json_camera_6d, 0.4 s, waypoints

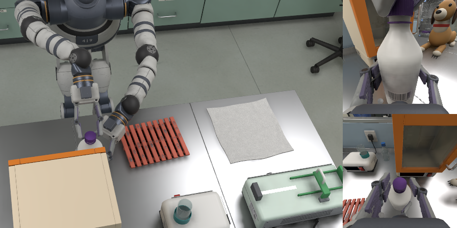R -252 54 1591, 14 99 -7, -96 12 -25, 48. L -266 140 1681, -53 74 -42, -85 -47 25, 79. Camera 1512, 12 -63 -77
{"right": {"position": [-0.252, 0.054, 1.591], "rotation": [0.240, -0.102, -0.965, -0.960, 0.119, -0.252], "gripper": 0.048}, "left": {"position": [-0.266, 0.140, 1.681], "rotation": [0.015, -0.487, -0.873, -0.848, -0.469, 0.246], "gripper": 0.079}}

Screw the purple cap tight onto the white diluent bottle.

{"right": {"position": [-0.260, 0.059, 1.597], "rotation": [0.435, -0.267, -0.860, -0.700, 0.500, -0.510], "gripper": 0.048}, "left": {"position": [-0.266, 0.140, 1.681], "rotation": [0.011, -0.481, -0.876, -0.848, -0.468, 0.247], "gripper": 0.069}}
